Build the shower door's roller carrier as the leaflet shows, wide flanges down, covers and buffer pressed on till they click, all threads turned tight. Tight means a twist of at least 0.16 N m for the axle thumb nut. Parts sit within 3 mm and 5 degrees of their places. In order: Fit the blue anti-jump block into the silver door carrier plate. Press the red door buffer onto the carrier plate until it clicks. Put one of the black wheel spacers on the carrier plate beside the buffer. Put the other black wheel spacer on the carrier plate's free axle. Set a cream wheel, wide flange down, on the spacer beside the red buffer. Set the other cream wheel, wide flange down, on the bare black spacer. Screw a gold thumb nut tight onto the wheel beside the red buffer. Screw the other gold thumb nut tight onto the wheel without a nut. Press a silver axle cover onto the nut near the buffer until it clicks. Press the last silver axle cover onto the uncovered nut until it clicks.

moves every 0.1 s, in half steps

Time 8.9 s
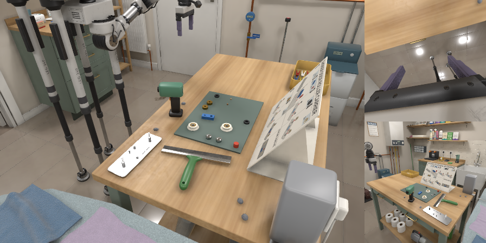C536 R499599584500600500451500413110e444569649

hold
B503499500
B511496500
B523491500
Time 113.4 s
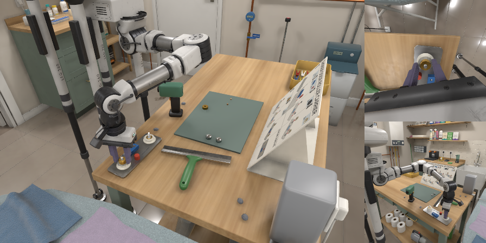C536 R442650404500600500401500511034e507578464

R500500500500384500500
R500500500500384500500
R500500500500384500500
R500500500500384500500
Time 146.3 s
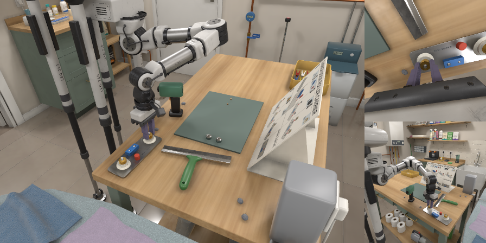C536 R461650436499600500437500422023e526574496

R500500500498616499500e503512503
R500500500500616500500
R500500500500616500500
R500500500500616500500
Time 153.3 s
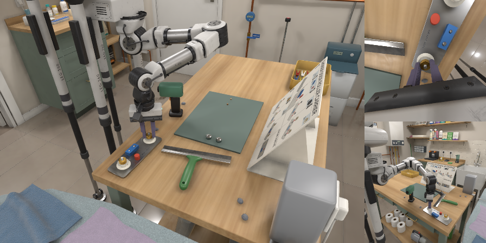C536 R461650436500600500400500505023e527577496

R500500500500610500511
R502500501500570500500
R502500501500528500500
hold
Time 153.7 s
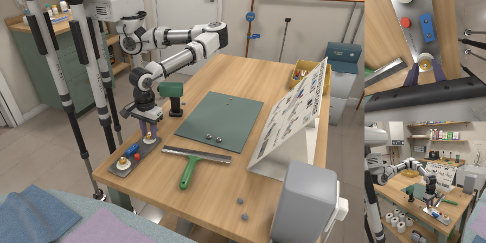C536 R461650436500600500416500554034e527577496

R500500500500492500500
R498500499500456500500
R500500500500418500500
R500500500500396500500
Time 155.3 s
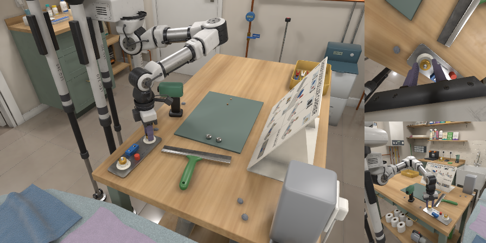C536 R461650436500600500546500411034e526573496

R500500500500392500500
R500500500500392500500
R500500500500394500500
R500500500500394500500e502500501
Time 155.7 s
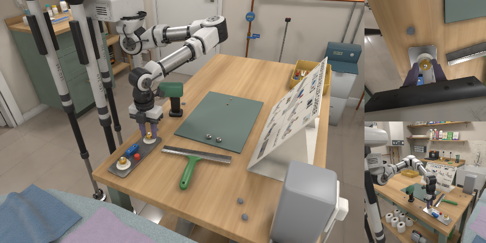C536 R461650436500600501595500469034e526572495

R500500500500392500500
R500500500500392500500
R500500500500392500500
R500500500498392499500
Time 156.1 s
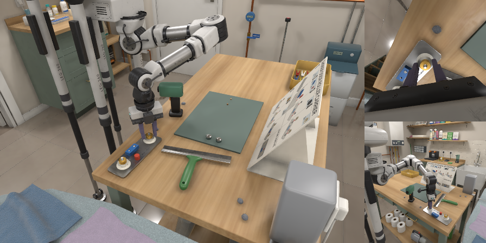C536 R461650436500600501589500545034e525571495

R500500500498400499466
R500500500500436500500
hold
R500500500500496500500
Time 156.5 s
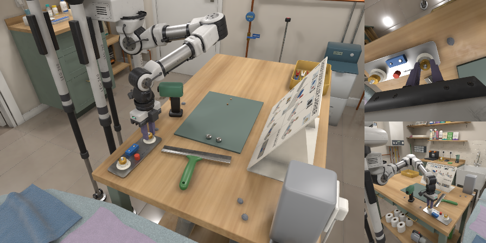C536 R461650436500600500559500581024e525569495

hold
hold
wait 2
R500500500500546500500
R500500500500592500500
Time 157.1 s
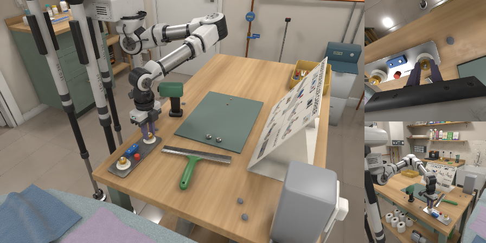C536 R461650436500600500567500574024e525569495

R500500500500614500500
R500500500500614500500
R500500500500614500500
R500500500500614500500
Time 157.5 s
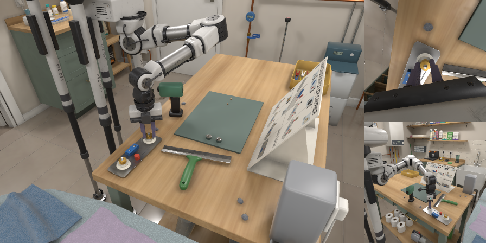C536 R461650436500600500600500501024e526571495

R500500500500616500500e503514503
R500500500500616500500
R500500500500614500500
R500500500500614500500
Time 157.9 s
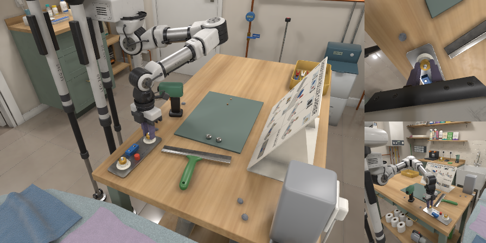C536 R461651436500600500568500427024e526573496

R500500500500616500500
R500500500500616500500
R500500500501614498500
R500500500501610498500
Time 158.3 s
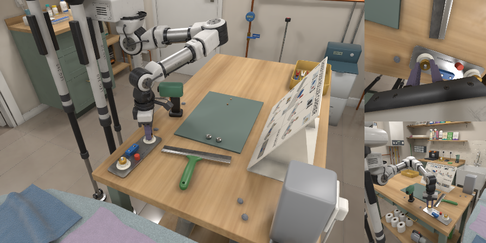C536 R461651436500600500492500400024e526574496

R500500500500584500500
R500500500500556500500
R500500500500540500500
R500500500500536500500
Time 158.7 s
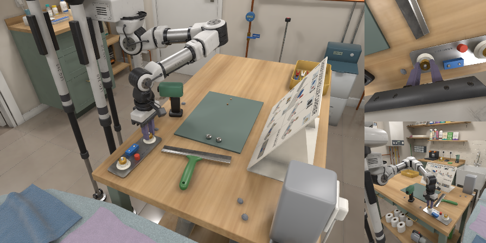C536 R461651436500600500447500415024e526575496

R500500500500536500500
R500500500500538500500
R500500500500536500500
R500500500500536500500
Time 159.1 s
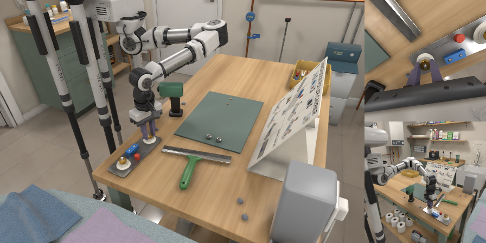C536 R461651436500600500427500432024e526575496

R500500500500536500500
R500500500500538500500
R500500500500538500500
R500500500500536500500
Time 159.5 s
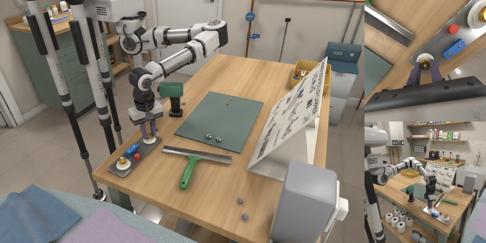C536 R461651436500600500411500454024e526576496

R500500500500536500500
R500500500500536500500
R500500500500498500500
hold
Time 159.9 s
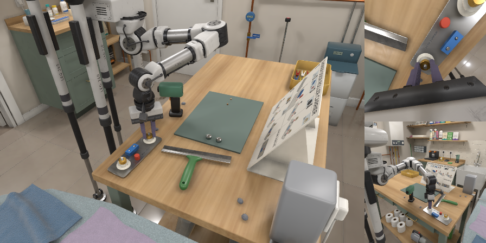C536 R461651436500600500405500469024e526576496

hold
hold
hold
R500500500500514500500
R500500500500530500500
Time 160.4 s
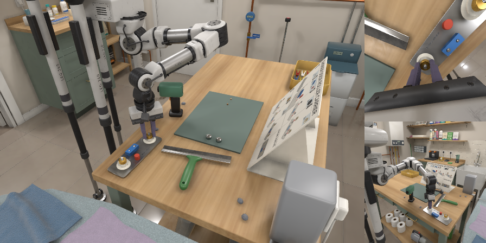C536 R461651436500600500405500468023e526576496

R500500500500538500500
R500500500500492500500
hold
hold
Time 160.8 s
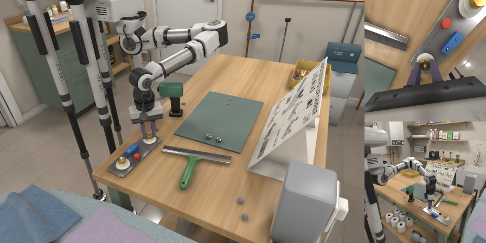C536 R461651436500600500404500471023e526576496

hold
hold
R500500500500512500500
R500500500500522500510
R500500500500518500509
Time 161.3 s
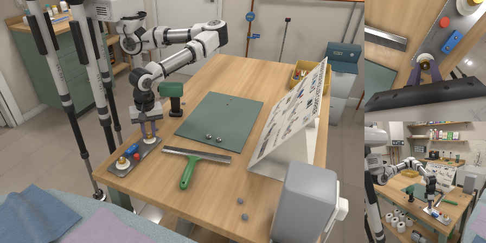C536 R461651436500600500402500478023e526576496

hold
R499500502500504500500
hold
R500500500
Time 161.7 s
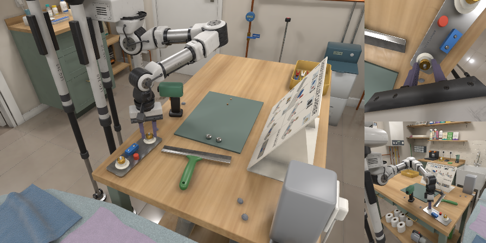C536 R461651436500600500402500481032e526576496

hold
R500492500
R500482500
R506470499500498500500
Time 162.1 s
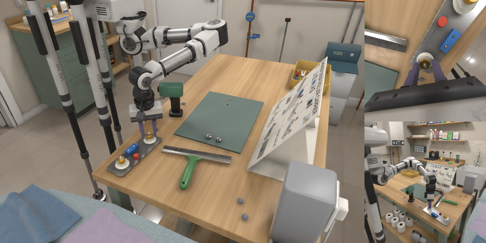C536 R461649436500600500402500481032e526575496

R516462500500492500500
R538462497500478500500
R562470496500466500503
R585484496500454500500
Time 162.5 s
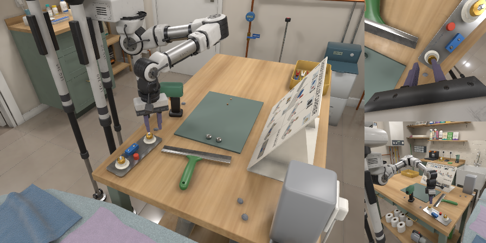C536 R468642436500600500405500468032e528571502

R601494496500444500500
R609500495500440500500
R609504495500438500500
R608512497500438500500
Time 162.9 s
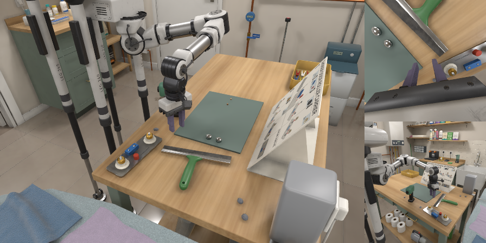C536 R490641435499600500427500432035e530570515

R606520495500438500500
R606528495500438500500
R603532496501440498500
R595530497500446497500
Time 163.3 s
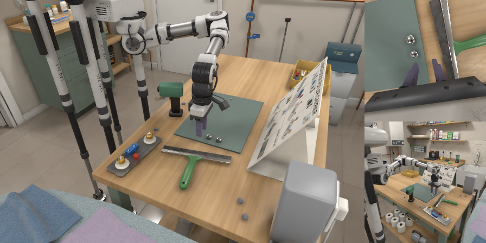C536 R512647434499600501464500407035e531573521

R581526495498454499500
R558520498498466499500
R535512498500478500500
R516504500
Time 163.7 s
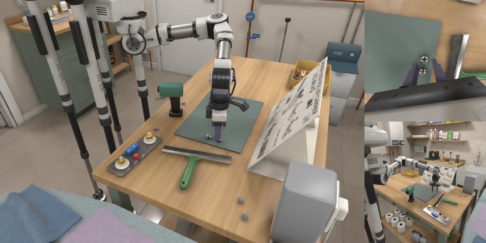C536 R525651433499600500489500401035e532576522

hold
R500500500
hold
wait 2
R500506500
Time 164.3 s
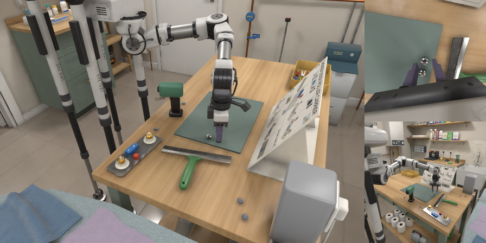C536 R526651433499600500490500400035e532576522

R502510501
R502518501
R502522501
R503522500
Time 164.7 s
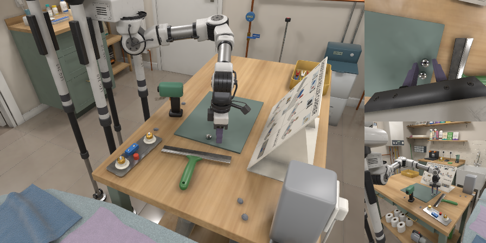C536 R526654434499600500490500400035e532577522

R503514500
R500506500
hold
hold
R500502500500500500465
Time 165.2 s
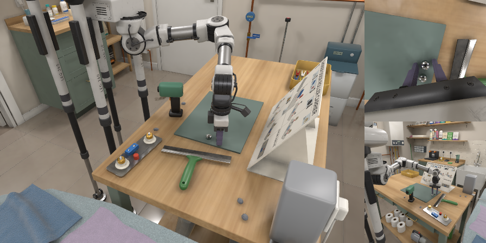C536 R526656434499600500490500400035e532578522

hold
hold
hold
hold
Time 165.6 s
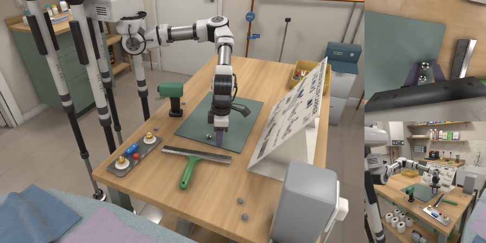C536 R526657434500600500490500400024e532578521

hold
hold
hold
R500490500
R500480500
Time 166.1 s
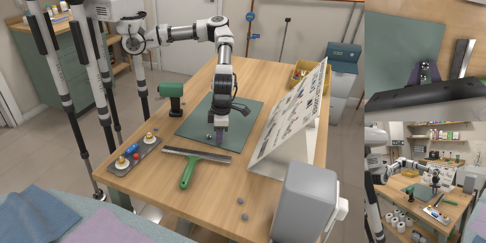C536 R526655434499600500490500400021e532578522

R500460500
R496446499
R482442493
R463450486
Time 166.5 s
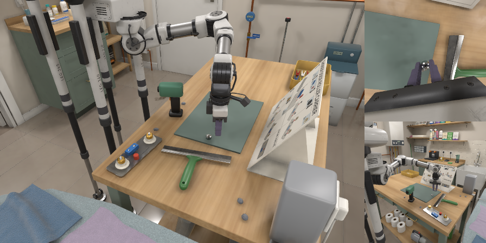C536 R524645433500600500490500400021e531573522

R436466477
R411482470
R397494466
R390498461
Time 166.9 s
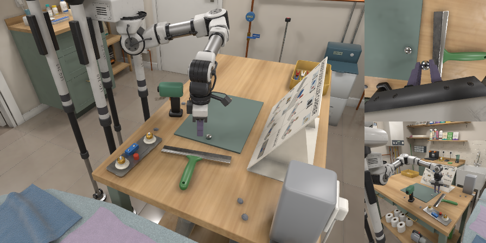C536 R505641426500600500490500400021e530569514

R388500461500500500500
R388500461
R388502461
R388500461
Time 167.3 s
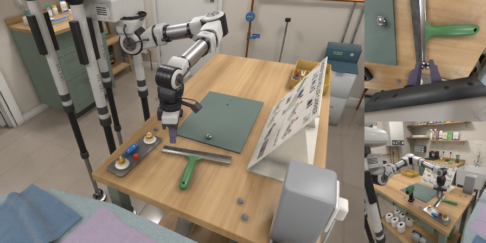C536 R482641418500600500490500400021e526568498

R388500461
R389500462
R389500462
R390500461
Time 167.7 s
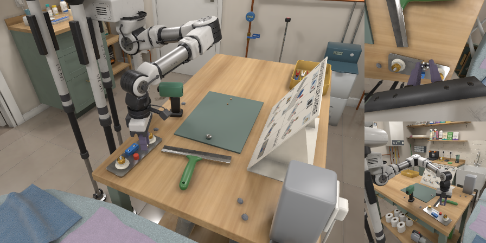C536 R459641410500600501490501400021e517568480

R401504464
R414506470
R439510480
R464514487
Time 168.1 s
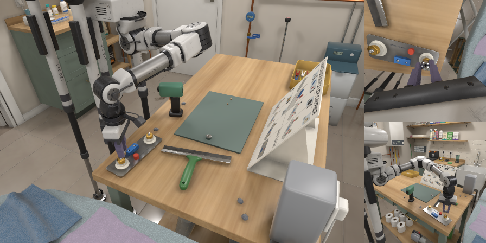C536 R443643404501600501490501400021e507569466

R485514496
R496508499
R500504500
hold
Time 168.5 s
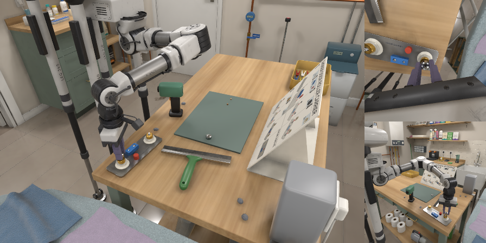C536 R442645404500600500490500400021e506570465

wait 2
R500500500
R497504503
R496506505
R497508503
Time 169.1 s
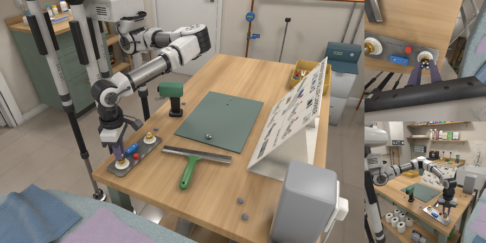C536 R441645404500600500490500400021e506571465

R500508500
R500508500
R500506500
hold
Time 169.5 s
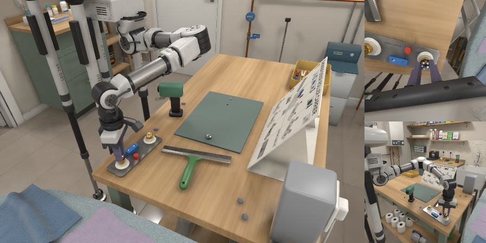C536 R441647404500600500490500400021e506571464

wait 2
R500502500
R500506500
R500510500
R500510500
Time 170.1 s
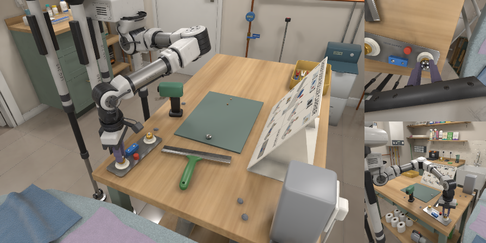C536 R441648404500600500490500400021e506572464

R500512500
R500516500
R500520500
R500524500
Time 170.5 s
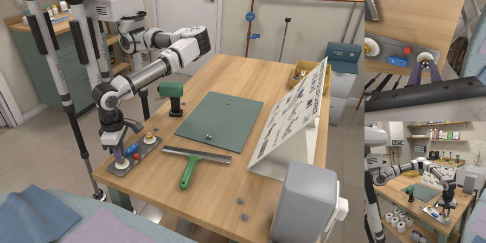C536 R441648405500600500490500400021e506572464

R501524498
R501502498
hold
hold
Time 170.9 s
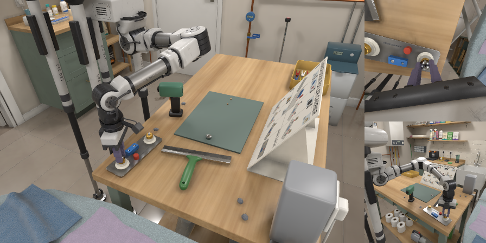C536 R441648404500600501490501400021e506572464

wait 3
R501498498
R501496498
hold
hold
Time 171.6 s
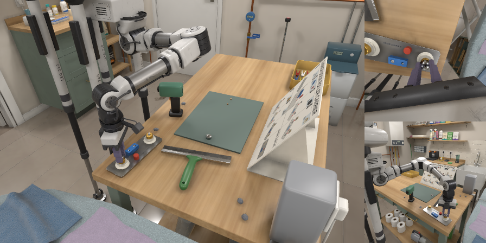C536 R441648404500600500490500400021e506572464

R500500500
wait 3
R500500500500500500510
R500500500500500500509
hold
hold
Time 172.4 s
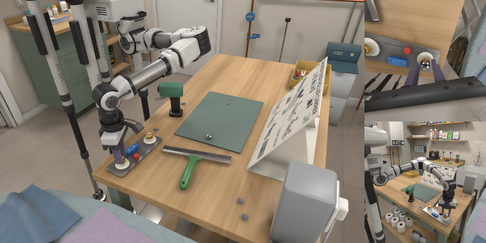C536 R441648404500600500490500400031e506572464

R500496500
R500486500
R503474503
R511462506
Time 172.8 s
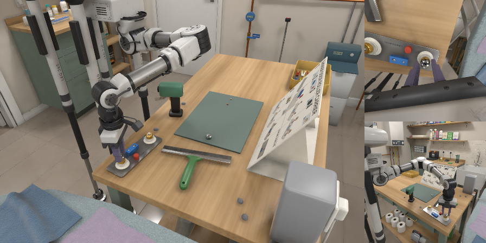C536 R441645404500600500490500400030e506571465

R527458511
R549466522
R575478532500500500504
R594490542
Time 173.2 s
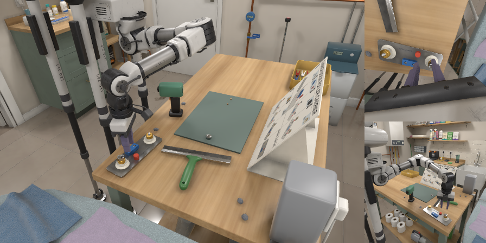C536 R451638409500600500490500400030e512567473

R605496548
R608500551
R608502548
R608504548
